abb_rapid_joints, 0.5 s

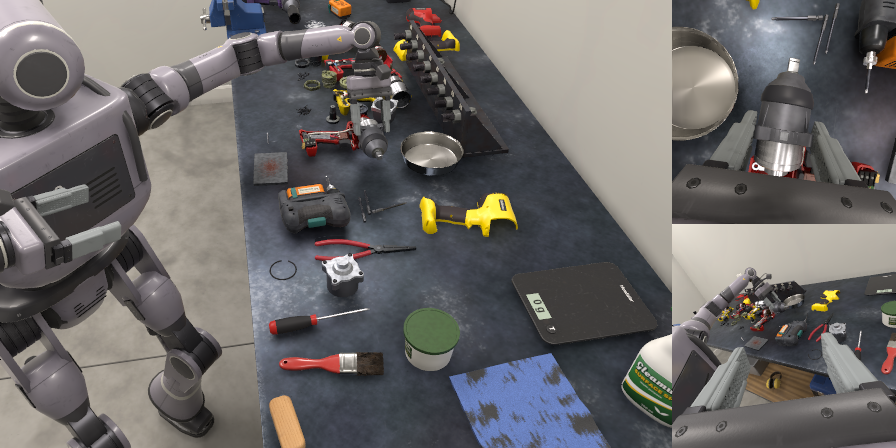R joints 52 27 -8 131 -83 79 11, 336 -74 313, 16 97 -21, 97 -19 -16, 80. L joints -36 85 51 70 -76 93 -65, 368 622 95, 30 -29 -91, -70 -72 -1, 59. Torso joints 339. Camera 990 -399 876, -43 60 -67, 82 58 0
T_ROB_R: MoveAbsJ [52.1,27.1,-8.4,130.9,-83.3,78.6,10.8], vmax, fine, tool0;
T_ROB_R: g_MoveTo 80.0;
T_ROB_L: MoveAbsJ [-36.3,85.3,51.4,70.3,-76.1,92.5,-65.2], vmax, fine, tool0;
T_ROB_L: g_MoveTo 59.0;
Set_torso [339.3];

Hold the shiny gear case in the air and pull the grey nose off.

T_ROB_R: MoveAbsJ [50.4,19.6,-19.2,132.0,-101.1,71.1,27.7], vmax, fine, tool0;
T_ROB_L: MoveAbsJ [-30.6,79.4,56.4,93.4,-77.0,89.9,-34.4], vmax, fine, tool0;
T_ROB_L: g_MoveTo 43.9;
